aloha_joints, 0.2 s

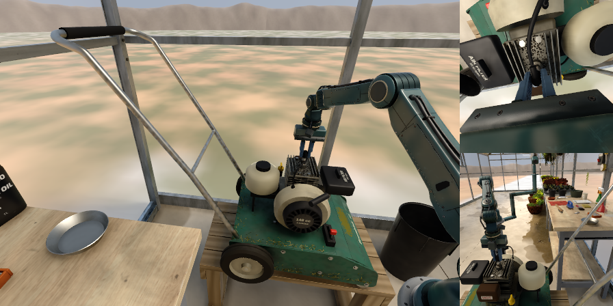R joints 26 53 64 0 62 19, 543 -260 921, 0 0 -100, 71 71 0, 19. Camera 93 447 1390, 70 -50 -51, -59 -81 0
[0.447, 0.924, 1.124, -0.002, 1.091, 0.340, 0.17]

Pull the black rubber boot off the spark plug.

[0.447, 0.909, 1.113, 0.000, 1.117, 0.341, 0.00]
